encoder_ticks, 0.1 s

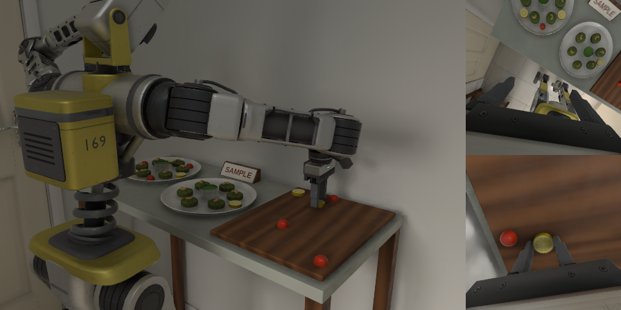R joints 74 45 -86 76 -99 80 -57, 521 -286 28, 0 0 -100, -100 2 0, 38. L joints 125 64 -70 141 -47 108 -83, 218 218 332, 14 3 -99, 20 -98 0, 110. Torso joints 454. Base. Camera -491 -678 462, 79 54 -27, 56 -83 0
2895,2555,1068,2907,922,2960,1397,38,3471,2776,1256,3647,1517,3280,1103,110,454,0,0,2048

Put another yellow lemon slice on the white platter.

2901,2558,1070,2913,924,2968,1399,36,3472,2777,1256,3648,1517,3280,1103,110,454,0,0,2048
